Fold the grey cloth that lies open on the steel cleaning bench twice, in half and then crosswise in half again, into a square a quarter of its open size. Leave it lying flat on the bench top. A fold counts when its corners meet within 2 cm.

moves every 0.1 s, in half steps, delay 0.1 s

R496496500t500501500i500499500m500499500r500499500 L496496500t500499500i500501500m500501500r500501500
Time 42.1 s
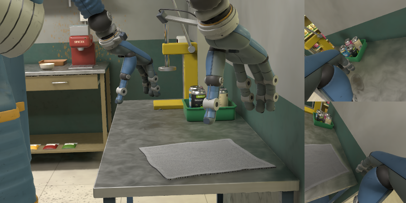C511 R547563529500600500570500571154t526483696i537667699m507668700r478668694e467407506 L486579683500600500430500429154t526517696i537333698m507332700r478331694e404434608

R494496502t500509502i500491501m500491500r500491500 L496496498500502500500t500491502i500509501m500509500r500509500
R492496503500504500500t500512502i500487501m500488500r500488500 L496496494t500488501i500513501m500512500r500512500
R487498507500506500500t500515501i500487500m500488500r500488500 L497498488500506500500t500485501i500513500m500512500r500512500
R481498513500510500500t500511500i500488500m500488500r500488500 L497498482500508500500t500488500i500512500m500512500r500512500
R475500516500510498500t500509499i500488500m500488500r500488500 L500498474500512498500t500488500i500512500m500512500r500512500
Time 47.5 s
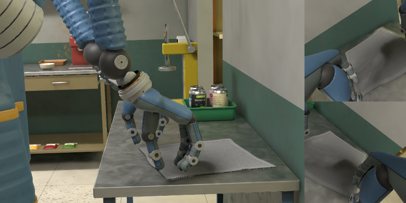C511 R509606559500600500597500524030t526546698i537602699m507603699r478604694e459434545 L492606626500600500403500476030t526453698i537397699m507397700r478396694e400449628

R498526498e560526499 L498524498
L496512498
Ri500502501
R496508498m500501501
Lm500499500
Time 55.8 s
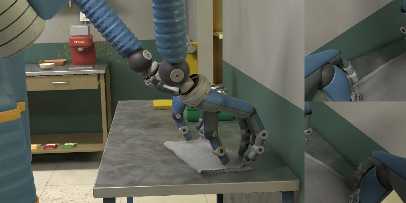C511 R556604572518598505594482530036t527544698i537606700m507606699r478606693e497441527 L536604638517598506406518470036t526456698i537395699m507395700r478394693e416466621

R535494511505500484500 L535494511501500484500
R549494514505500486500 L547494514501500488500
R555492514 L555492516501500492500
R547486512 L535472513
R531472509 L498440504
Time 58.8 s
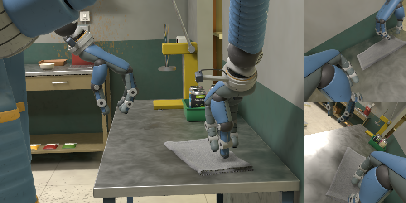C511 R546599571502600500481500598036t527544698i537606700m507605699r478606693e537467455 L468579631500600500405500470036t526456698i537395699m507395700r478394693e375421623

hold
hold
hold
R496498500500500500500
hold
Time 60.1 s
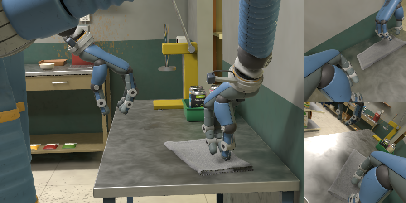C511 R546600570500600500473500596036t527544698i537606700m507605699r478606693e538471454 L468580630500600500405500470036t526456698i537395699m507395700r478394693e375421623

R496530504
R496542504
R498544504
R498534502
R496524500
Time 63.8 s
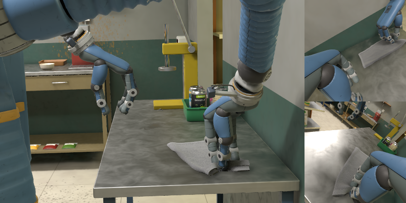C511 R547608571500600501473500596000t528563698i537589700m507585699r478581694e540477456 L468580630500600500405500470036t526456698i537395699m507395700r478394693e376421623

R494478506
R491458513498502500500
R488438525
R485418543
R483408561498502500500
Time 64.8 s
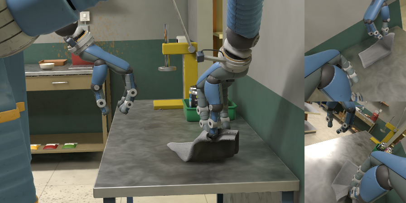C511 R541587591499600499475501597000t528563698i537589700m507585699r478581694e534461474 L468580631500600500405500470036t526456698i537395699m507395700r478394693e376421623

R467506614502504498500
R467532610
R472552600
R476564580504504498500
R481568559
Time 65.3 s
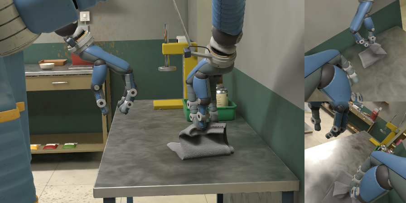C511 R536591613499600498477502597000t528563698i537589700m507585699r478581694e531466496 L468580631500600500405500470036t526456698i537395699m507395700r478394693e376421622

R487560535
R490546519504502498500
R495526508
R496512502
hold
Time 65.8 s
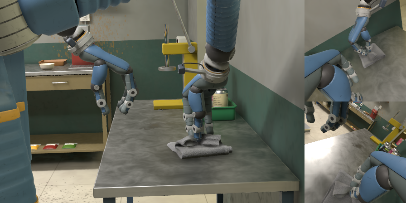C511 R534602620500600499478501598000t528563698i537589700m507585699r478581694e530472502 L468580631500600500405500470036t526456698i537395699m507395700r478394693e376421622

hold
Rt503534486i499479492
Rt501521491i499488495m500498497r500507501
Rt499497498i500506499m500513500r500516500
Rt499480500i500516499m500520500r500520500
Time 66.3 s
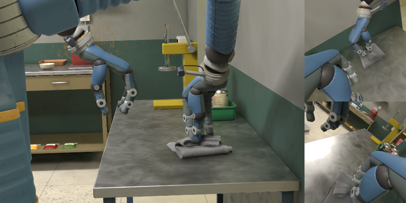C511 R534602620500600499478501598000t528563698i537590700m507586699r478583694e530472501 L468580631500600500405500470036t526456698i537395699m507395700r478394693e376421622

Rt499476501i500519500m500518500r501514499
Rt499480501i500515500m500513500r500513500
Rt500493500i500505500m500506500
Rt500499500m500502501
hold
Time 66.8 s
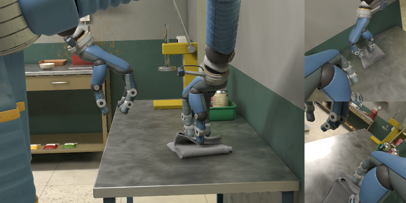C511 R534602620500600499478500598044t526540698i537610699m507609699r478608694e531472501 L468580631500600500405500470036t526456698i537395699m507395700r478394693e376421622

R498496496504500500500t500501500
R498496494508500501500
R499496492512500503500
R499496492514500503500
R501496492514500505500
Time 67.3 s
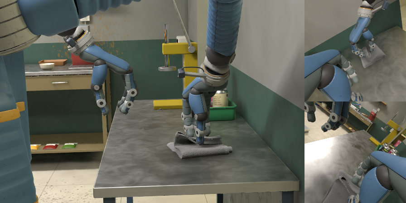C511 R534602620499600503478497598043t526541698i537609699m507609700r478609694e532474498 L468580631500600500405500470036t526456698i537395699m507395700r478394693e376421622

R499498492514500505500
R498496494514500505500
R499498492514500503500
R499500492514500503500
R498498496514500503500
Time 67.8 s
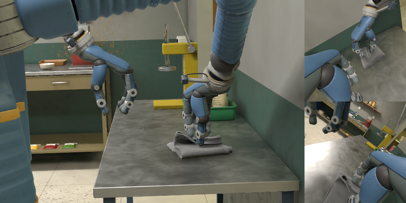C511 R534602619497599512478487597043t526541698i537609699m507609700r478609694e537480489 L468580631500600500405500470036t526456698i537395699m507395700r478394693e376421623

R496498504514500503500
R495494518514500503500
R489494531514500505500
R486494545514502505500
R481494561510502503500
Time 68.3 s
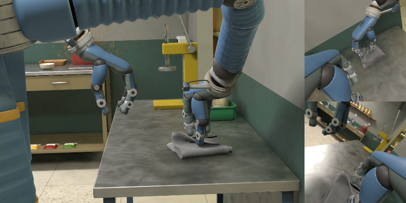C511 R534602622494597523479477595043t526541698i537609699m507609700r478609694e540491483 L468580630500600500405500470036t526456698i537395699m507395700r478394693e376421623

R476490572
R470474572
R461462559
R449454540
R436460519
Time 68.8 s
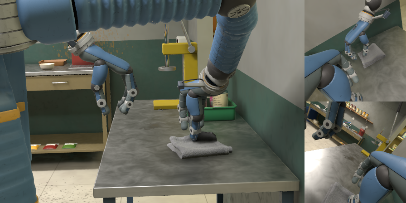C511 R529598635493596526480474594043t526541698i537609699m507609700r478609694e537489494 L468580631500600500405500470036t526456698i537395699m507395700r478394693e376421622

R432484503
R437512491
R451536490
R469546491
R484540495
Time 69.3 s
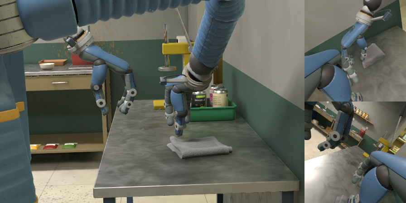C511 R518598636494596526480473594043t526541698i537609699m507609700r478609694e535484496 L468580630500600500405500470036t526456698i537395699m507395700r478394693e376421622

R492530497
R494506498
R498480500
R502452504496500500500
R509430511492500497500
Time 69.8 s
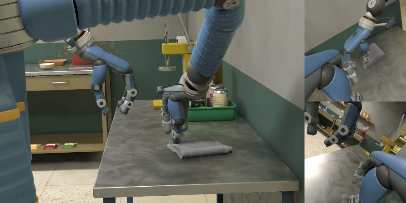C511 R516603635494596526480473594042t526541698i537609699m507609700r478609694e536488497 L468580631500600500405500470036t526456698i537395699m507395700r478394693e376421622

R522410524486500497500
R537402537480500494500
R552402550476500494500
R561410559475500492500
R565426561475500492500
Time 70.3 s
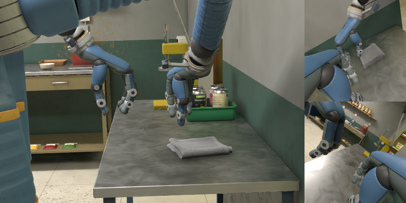C511 R522587640495598517479482596042t526541698i537609699m507609700r478609694e530473504 L468580631500600500405500470036t526456698i537395699m507395700r478394693e376421622

R560442557477500492500
R548458546483502493500
R533472535487502493500
R519482520493502493500
hold
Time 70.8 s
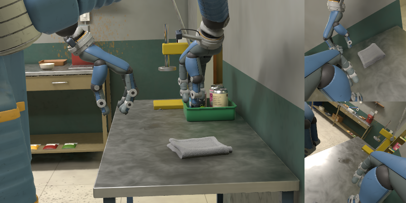C511 R534577650498600500478499598042t526541698i537609699m507609700r478609694e519470521 L468580631500600500405500470036t526456698i537395699m507395700r478394693e376421622

L498496498
R498498498
hold
hold
hold
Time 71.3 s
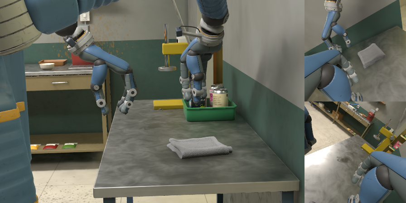C511 R535576651500600499479501598042t526541698i537609699m507609700r478609694e517470524 L468580631500600500405500470036t526456698i537395699m507395700r478394693e376421622

hold
R500496498
hold
hold
hold
hold
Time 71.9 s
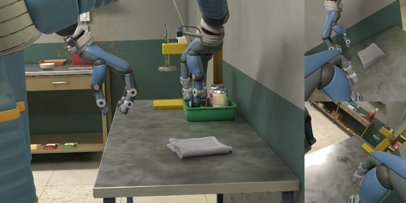C511 R536576651500600499479501598042t526541698i537609699m507609700r478609694e518470523 L468580631500600500405500470036t526456698i537395699m507395700r478394693e376421622

hold
hold
hold
hold
hold
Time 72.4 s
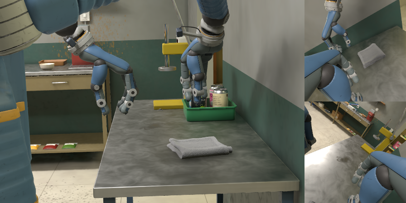C511 R536576651500600499479501598042t526541698i537609699m507609700r478609694e518470523 L468580631500600500405500470036t526456698i537395699m507395700r478394693e376421622

hold
hold
hold
hold
hold
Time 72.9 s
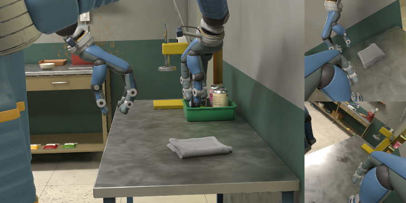C511 R536576651500600499479501598042t526541698i537609699m507609700r478609694e518470523 L468580631500600500405500470036t526456698i537395699m507395700r478394693e376421622

done
